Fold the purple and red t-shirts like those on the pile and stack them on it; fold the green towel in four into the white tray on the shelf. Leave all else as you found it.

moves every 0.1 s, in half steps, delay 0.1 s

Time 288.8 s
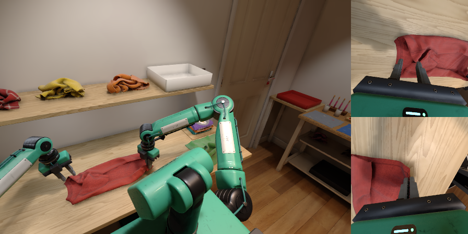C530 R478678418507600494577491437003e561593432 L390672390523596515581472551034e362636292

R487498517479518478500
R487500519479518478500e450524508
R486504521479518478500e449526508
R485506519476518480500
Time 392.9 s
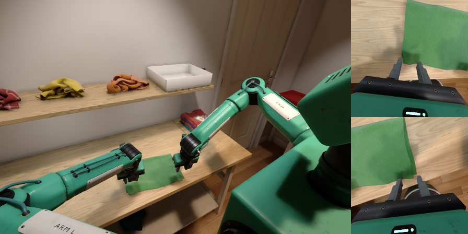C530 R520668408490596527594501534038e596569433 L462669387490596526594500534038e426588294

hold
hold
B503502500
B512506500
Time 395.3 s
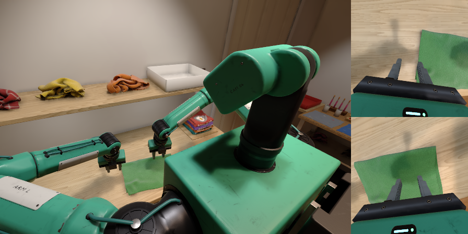C530 R488668429493598520594500533041e568570449 L440668400490596527594500533041e397589311

R470506529483498496500 L570502466503500503500
R471506524481498495500 L575502474503500503500
R475508518481500493504 L577504480504498501504
R476508513483500494500 L576504495504498501500
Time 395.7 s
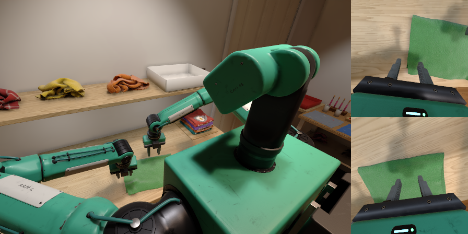C530 R482670435497600507594500534043e566576449 L454669393488595530594501534043e398591314

R480510507485498494500 L576508503504500501500
R483510504489498495500 L576512511502500500500e532518570
R485508500490498498500 L574514517502498500500
R486508497492498498500 L573516523
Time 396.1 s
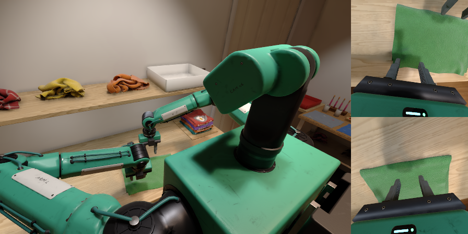C530 R477672437502600495594500535047e562581448 L470671394488594532594500535047e403595326

R489508495492498498503 L570518524502500500503
R491506496494500499500 L561516526502500500500
R493506494496500499500 L547512524e535514548
L527506515
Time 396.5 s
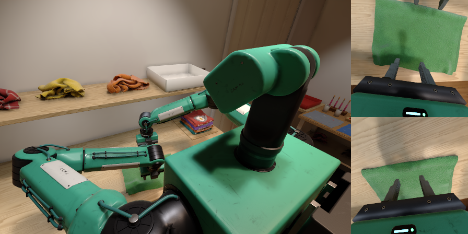C530 R474674437504599490593500536050e559585447 L484675399487593533593500536050e412601340

hold
L502498499
hold
hold
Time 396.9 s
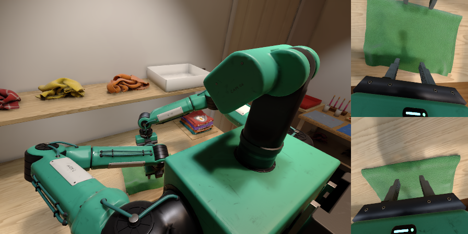C530 R474675436504599489593500536050e558586447 L487676401487593533593500536050e414601344

hold
R502508500 L502508500500498500500
R502516500 L502516500
R502522500500498500500 L501522502
R501522502500498500503 L501520502
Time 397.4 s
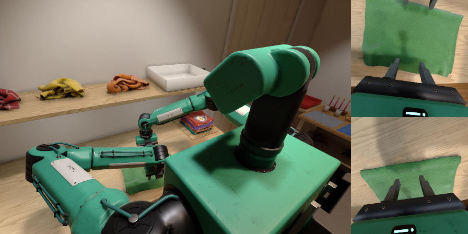C530 R474677436504599489593500536050e558587447 L487678401487593533593500537050e415603344

R502522500 L501520502
R502520500 L501518502500498500500
R500518500 L502518500
R500516500 L502516499
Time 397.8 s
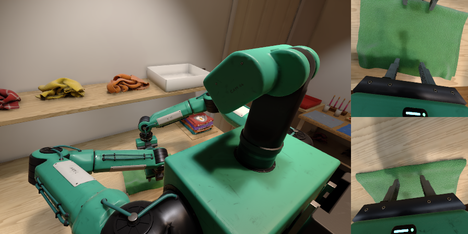C530 R474682437504599489593500537053e557590447 L487682402487593533593500537050e416606344

R500514498 L502514499
R503514497 L500514500
R503514497 L500514498
R500512498 L500512498
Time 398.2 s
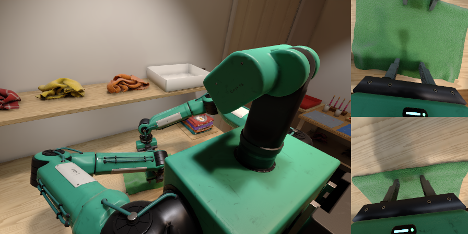C530 R474686437504599489593500537053e557593446 L487686402487593533593500537050e416609344

R500506500500500500497 L502506499
hold
R500502498
L500502500
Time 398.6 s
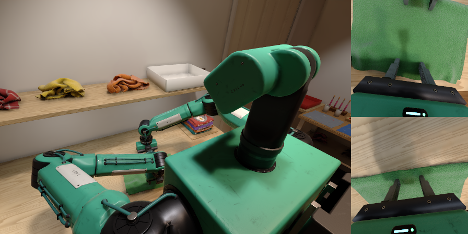C530 R474687437504599489593500537050e556593446 L488687402486593533593500538050e417609344

hold
hold
R502502499500500500493 L500502500500500500493
R502502499500500500490 L500504500500500500490
R502502499500500500493 L502504499500500500490
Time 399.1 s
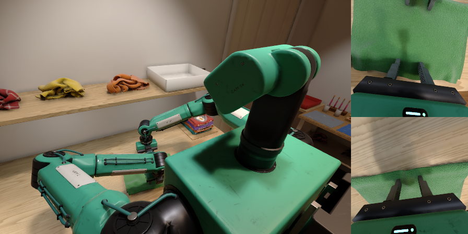C530 R474687437504599489593500537040e556593446 L487687402486593533593500538041e417609344

hold
hold
R500502498500500500493 L500502498500500500493
hold
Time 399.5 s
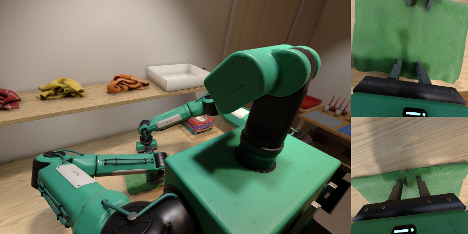C530 R474687437504599489593500537030e556593446 L488687402486593533593500538031e417609344

R502502499500500500493 L500504498500500500493
Re492498498
Le501498502
hold
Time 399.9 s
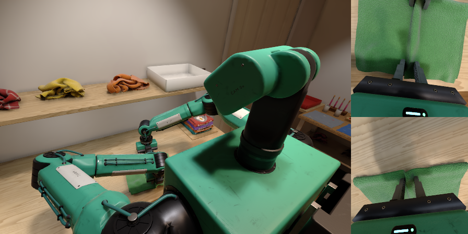C530 R474687437504599489593500537023e556593446 L488687402486593533593500538024e417610344

hold
hold
R500502498500500500493 L500502498500500500493
hold
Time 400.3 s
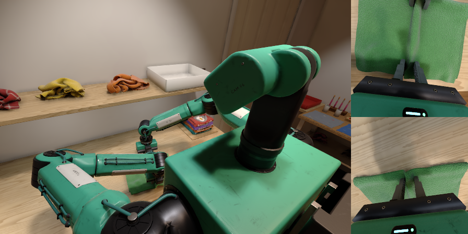C530 R474687437504599489593500537021e556592446 L488687402486593533593500537022e417609344

hold
R502502499
R502502499500500500493 L500504500500500500492
hold
hold
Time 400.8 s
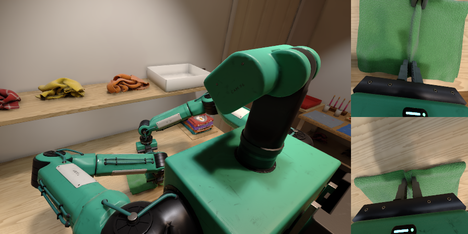C530 R474687437504599489593500537013e556592446 L488687402486593534593500537010e417609344

R502502499500500500494 L500502498500500500495
R502502499500500500494 L500502498500500500495
R502502500500500500495
R502502499500500500495
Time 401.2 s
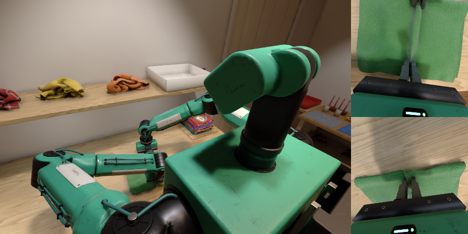C530 R474687437504599489593500537009e556592446 L488687402486593534593500537005e417609344

R502502499500500500495
L500504498498500500490
hold
hold
hold
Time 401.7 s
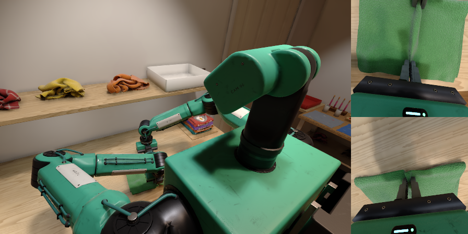C530 R474687437504599489593501537009e556592446 L488687402487593533593500537004e417609344

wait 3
L502498499500500500510
L502494499498500500520
L502490499
L500486500496500499518
L500486502496500499500
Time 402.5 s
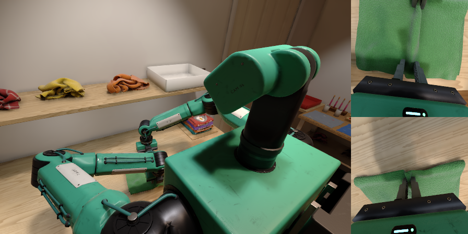C530 R474687437504599489593501537009e556592446 L488686402487594532593500537024e417608345

L499486504496500499513
L500492506495500497500
L498496508495500497503
L499502506496500499500
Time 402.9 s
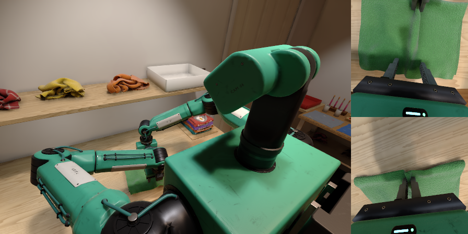C530 R474687437504599489593501537009e556592446 L487684403488595529593500537055e416606345

L499506504
L500510502
L500512500
L500514498e503502503
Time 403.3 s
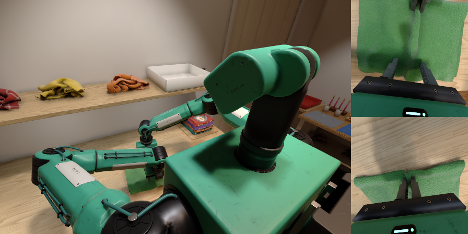C530 R474687437504599489593501537009e556592446 L487685405489595527593500537058e417607345

L502514499
L502510499
hold
hold
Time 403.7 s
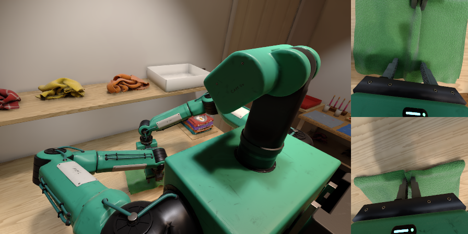C530 R474687437504599489593501537009e556592446 L487688405488595528593500537058e417607346

L500504498498500500490
L500504498498500500490
hold
L500504498500500500503
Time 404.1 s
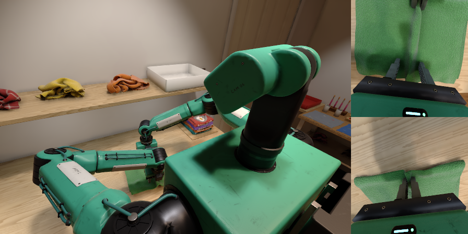C530 R474687437504599489593501537009e556592446 L487688405489596527593501537048e417607346

L500504498500500500495
L500504498500500500490
L500504498500500500490
L500504498500500500503
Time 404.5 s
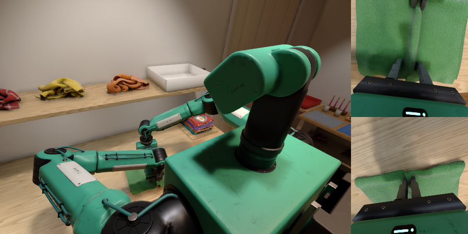C530 R474687437504599489593501537009e556592446 L487688405489595528593500537041e417607346

L500504498500500500496
hold
hold
hold
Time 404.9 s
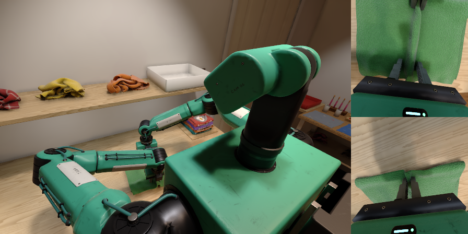C530 R474687437504599489593501537009e556592446 L487688405489595528593500537038e417607346

L500504498498498500490
L500504498498498500490
L500504498500500500503
hold
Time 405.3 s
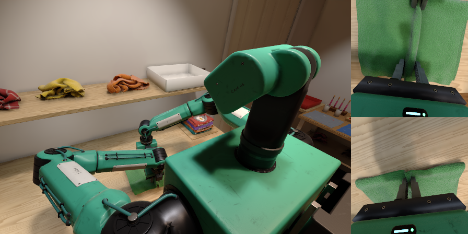C530 R474687437504599489593501537009e556592446 L487688405489596527593500538031e417607346

L500504498500500500492
hold
hold
hold
L500504498500500500492
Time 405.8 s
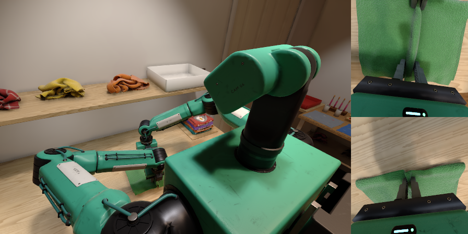C530 R474687437504599489593501537009e556592446 L487688405489595528593500537024e417607346

hold
hold
hold
L500504498498500500493
hold
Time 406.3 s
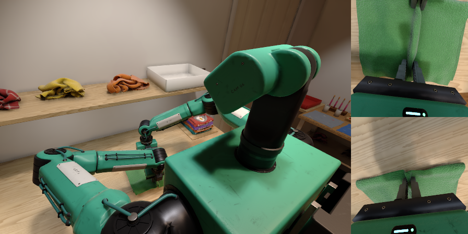C530 R474687437504599489593501537009e556592446 L487687405489595528593500537017e417607346

hold
hold
L500504498500500500494
L500504498500500500494
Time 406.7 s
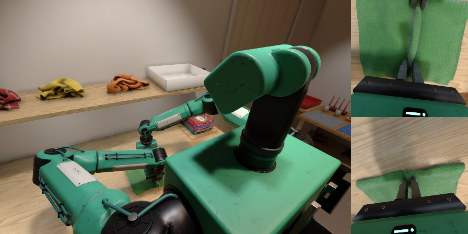C530 R474687437504599489593501537009e556592446 L487687405489596527593500537010e417607346

L500506498500500500495
L500506498500500500495
L500504498500498500495
hold
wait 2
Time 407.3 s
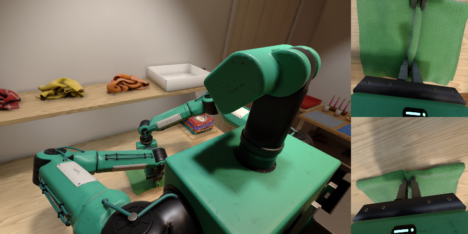C530 R474687437504599489593501537009e556592446 L487687405489595528593500537009e417607346

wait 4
R502486499 L501490496
R503470497 L502474492
R503454495 L505458489
R506446491 L505450487
R507444489 L505448487
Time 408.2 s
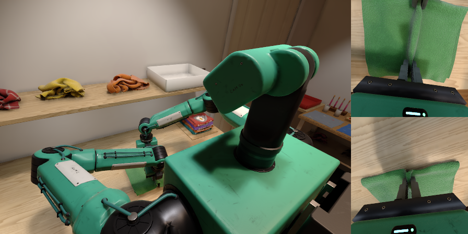C530 R474682436504599489593500537009e557589447 L487683404489595527593500538009e416605345

R507446487 L506450485e496470501
R506446485 L506452483e494466500
R506446483 L507452481498502500500
R509446482500502498500 L507450479
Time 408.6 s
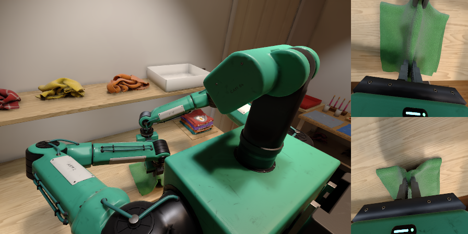C530 R475671434504599489593501537009e560582448 L488673401489595528593500538009e415599345

R511448482 L507448479500502500500
R513448481500504500500 L510450478500504500500
R513448481500504500500 L508450477
R515448481500508500500 L507450479500506500500
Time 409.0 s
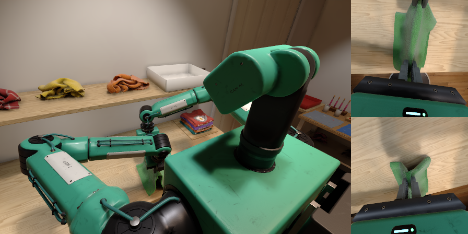C530 R477660430504599489593500536009e562575448 L490662397489596528593500535009e413593344

R515448483500510500500 L505450479500510500500
R517448484500514500500 L503450478500514500500e489464487
R519450484500514500500 L502450478500516500500
R520456487500514500500 L501456480500514500500
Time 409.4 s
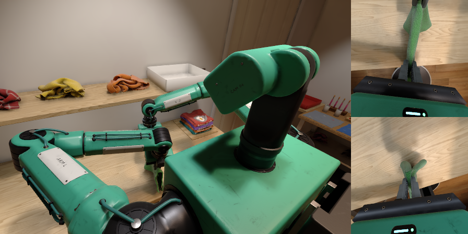C530 R480650426503599489596500529009e566569449 L491652393491596528596500530009e412587342

R517462490500514500500 L498464483500514500500
R516468494500516500500 L495470488500516500500
R515472498500520500500 L489472493498520500500
R516470500500526500500e519476499 L484470496500526500500
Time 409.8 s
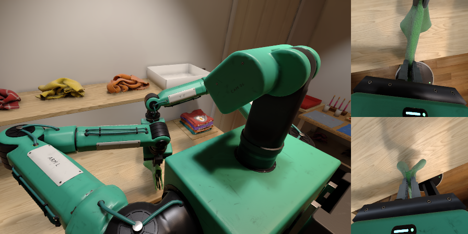C530 R484642424502599488598500519009e571564449 L490644390494595529598500519009e409582338

R518466501500530500500 L482466497500530500500
R519464499500530500500 L480464497500532500500
R519464499500530498500 L480462499500532500500
R519464499500532498500 L481464501500534500500e481484460
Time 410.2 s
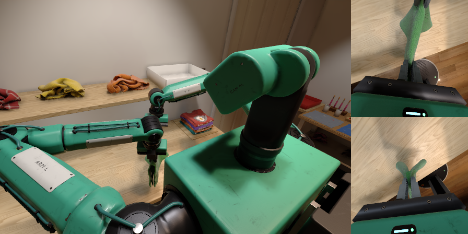C530 R487635425499599488600501499009e576559449 L486637389500596529600500500009e405578330

R519464499500532500500 L481464503500534500500e488480466
R517464498500532500500 L480462505500532500500
R517462498500532500500 L482462508500532500500
R515462500500532500500 L483464508500532500500
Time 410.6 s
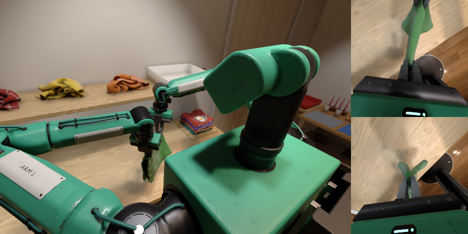C530 R490628424497599488597500477009e582554448 L482630390507596528597500477009e402574323

R513464497500530500500 L483464510500532500500
R513464497500530500500 L482464512500532500500
R514464495500532500500 L482464514502532500500
R514464495500532500500e515472489 L482464514502532500500
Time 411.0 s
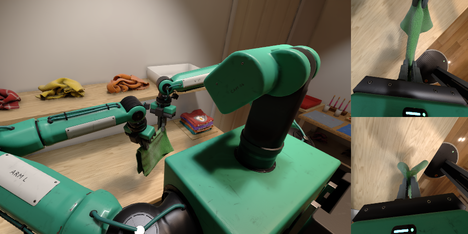C530 R493621424494599489590500455008e587549447 L478622393513596526589500455009e400573319

R514464495500530498500 L481462516500532500500
R511460497500530498500 L481462520500532500500
R511460497500532500500 L480462524500532500500
R509458498500532500500 L479458526501532502500
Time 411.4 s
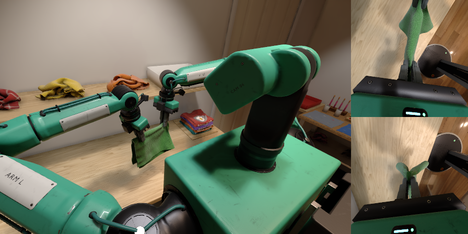C530 R495613423492599491577500437008e590543445 L473615396519596522577500436009e400572317

R506454501500530500500 L480452528501532502500e507486514
R502448507500528500500 L479446532500530500500e510482519
R498444510500526500500 L479444534500526500500
R495448513502522500500 L481450532500522500500
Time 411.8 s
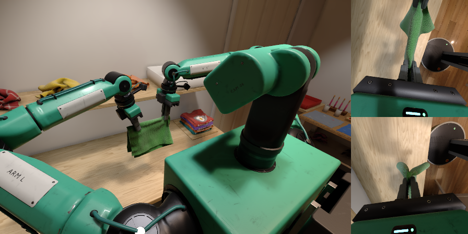C530 R496604424490599492562500421008e593538442 L468605403523596518561500421009e402569320

R495458513502516500500 L487458528500518500500
R498474508500510500500 L492474516
L499490504502504500500
hold
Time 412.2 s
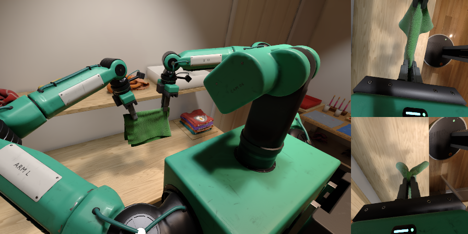C530 R495595427489599494552500414007e594534440 L465597409525596515552499414009e404567324

L501498496
hold
hold
hold
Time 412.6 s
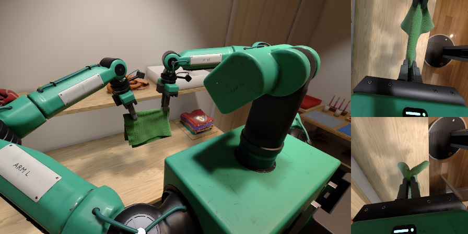C530 R495595427489599493552500414007e594534440 L465597408525596515551500414009e404567324

hold
hold
R500496498 L502496499
R500490498e495488497 L502490499e501490502
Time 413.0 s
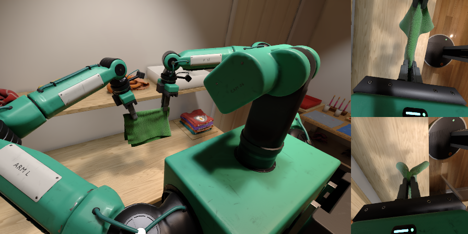C530 R495595427489599493552500414007e594534440 L465597409525596515552500414009e404567324

R502480499e495478497 L500480498e501480502
R503470497e496472499 L501470496e501474502
R503462497e496468501 L501464496e501468504
R502454499e496462501 L502456499e503462505
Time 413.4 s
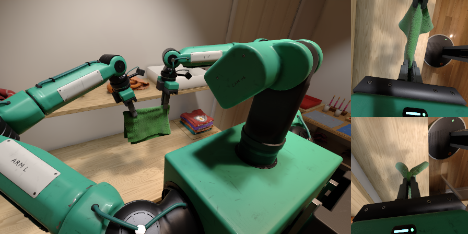C530 R495591427489599494552500414007e594530440 L465593409525596515552500414009e404563324

R502446499e496458501 L502446499e502456507
R502448499e496458501 L502446499e503456505
R500454498e496458501 L500452498e501458504
R500458498e494460500 L500458498e501460504
